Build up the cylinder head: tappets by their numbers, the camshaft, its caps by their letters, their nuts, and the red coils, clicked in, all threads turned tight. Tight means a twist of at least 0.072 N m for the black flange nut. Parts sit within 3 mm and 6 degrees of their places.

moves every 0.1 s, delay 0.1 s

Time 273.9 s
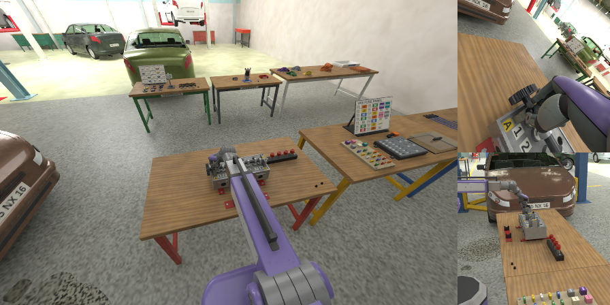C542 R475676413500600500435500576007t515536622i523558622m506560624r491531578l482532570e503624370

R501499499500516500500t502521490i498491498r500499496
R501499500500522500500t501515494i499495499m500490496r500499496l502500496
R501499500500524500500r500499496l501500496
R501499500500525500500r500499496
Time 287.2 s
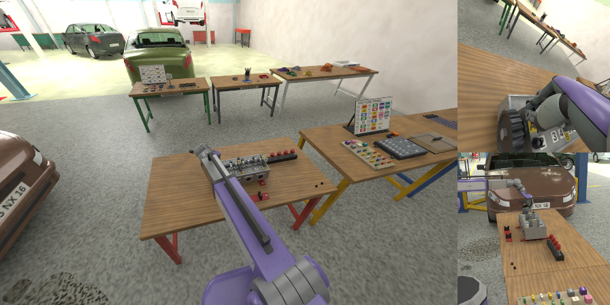C542 R471676426500600501540499592002t518540622i523552620m509561624r492529564l483531556e475625376

R502499499499496500500i500501501m501501500r500499500
R502499499499487500500t500499499i500502500m501501499r500501500
R502499499500475500500t500498500i500503501m501501500
R502499498500464500500t499494500i501508502m500504499r500501502l500500502
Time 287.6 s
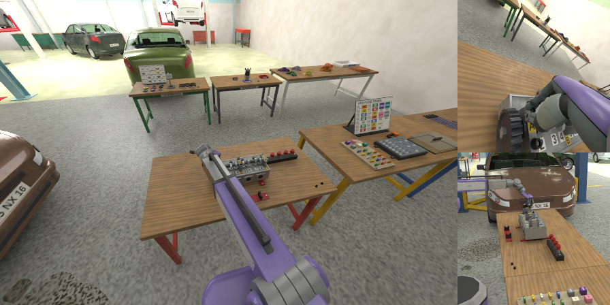C542 R471676426501600501533499595005t519538622i524553621m510563624r492528565l483531556e477625375

R502499499500459500500t498491500i501514502m499507499r499501505l499500505
R502499499500456501500t497492500i500515502m496505499r499501506l499500507
R501499500500456501500t498496500i499507501m497501500l500500510
R501498500500456501500t498499500i499501500m497497500r500501503l500500505
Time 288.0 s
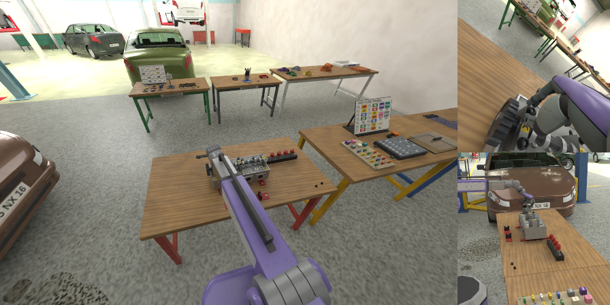C542 R471677426501600500481500598022t517530622i525566623m510569623r492529569l482531560e489625375

R501498500500456500500i500497499r500501503
R502498500500467501500t499500500r500501503l500501502
R503498499
R503499499499495502500r500501503l500501502
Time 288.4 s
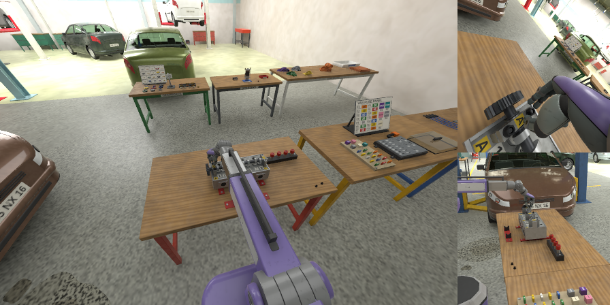C542 R471677426501600500430500572022t515529622i524566623m507566623r492531574l482531566e500625384

R502499499l500501502
Rr500500502l500501504
hold
Rl500500501
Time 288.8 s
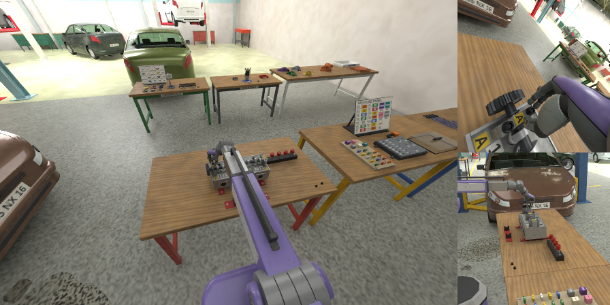C542 R472677426500600499429500571022t515529622i524566623m507566623r492531578l482533570e501625384

R501494499t500497500i500504500m500503500l500500501
R503482499t500493500i500507500m500506500
R510470499500501500500t500493500i500507500m500507500
R524468497500504500500
R539474496500506500500
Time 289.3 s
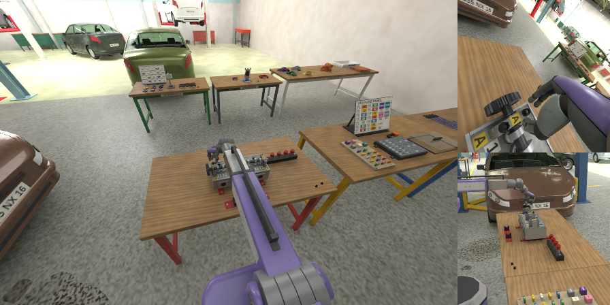C542 R474669426500600500430500571034t515523622i524572623m507572623r492531578l482532570e504617383

R551485494500507500500t500499500
R557494494500508500500
R560502494500508500500
R560505495500508500500
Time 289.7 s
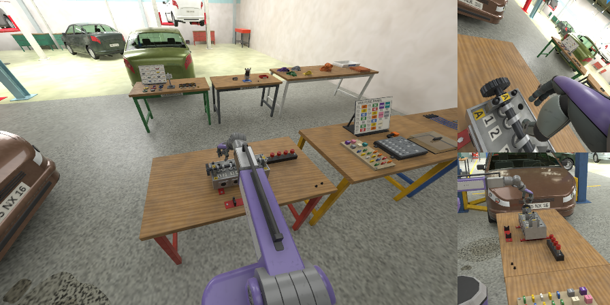C542 R494664424499600500438500578037t515522622i524573623m507574623r492531578l482532570e520615378

R559508495500508500500
R559510494500509499500
R559511494500509499500
R558511494500508499500
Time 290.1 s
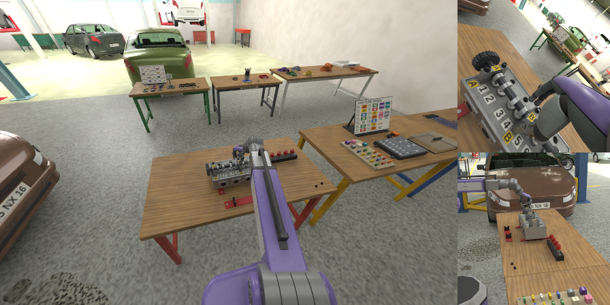C542 R518667421499600500447499585037t515522622i524573623m507574623r492531578l482532570e538618374

R558511495500508499500
R558511495500508499500
R558511495500509499500
R558511495500509499500
